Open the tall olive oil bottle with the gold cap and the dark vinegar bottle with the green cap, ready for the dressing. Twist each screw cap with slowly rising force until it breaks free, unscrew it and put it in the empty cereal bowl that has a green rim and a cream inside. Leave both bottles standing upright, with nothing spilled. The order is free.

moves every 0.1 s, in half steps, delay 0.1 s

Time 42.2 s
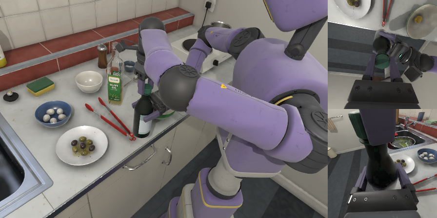C542 R494629383420517443442500581062e554589451 L499609387500600499565501576031e515562333

hold
L504500498502494501500
L504500498502490501500
L504500498501488498500
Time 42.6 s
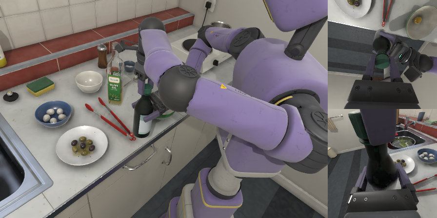C542 R494629383420517443442500581062e554589451 L499609387500600500563500577031e515562333

L504500498501484498500
L504500498502480501500
L504500498502472501500
L504500498501462498500
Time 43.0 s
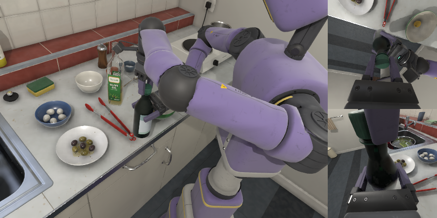C542 R494629383420517443442500581062e554589451 L498609387500600500555500583031e515562333

L504500498501448498500
L504498498502430501500
L507498497502414501500
L507500497501404498500
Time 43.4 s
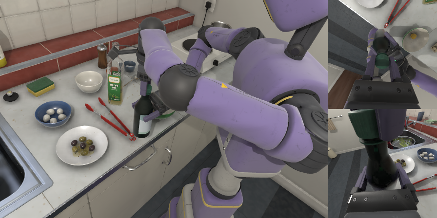C542 R494629383420518443442500582062e554589451 L498609387499600500519500598031e515562333

L506500499502398497500e504492505
L506498499503396499500
L506498499503398499500
R503498495 L506498499504398498500
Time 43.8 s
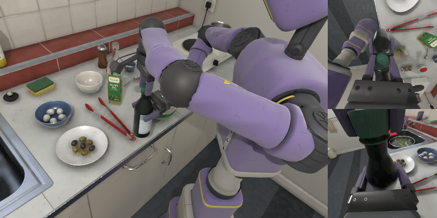C542 R494629383419518443443501582062e554589451 L498608387498600499445500584031e515559333

L504498500504396498500
L504498500503396499500
L504498500503396499500
L504498500504398500500
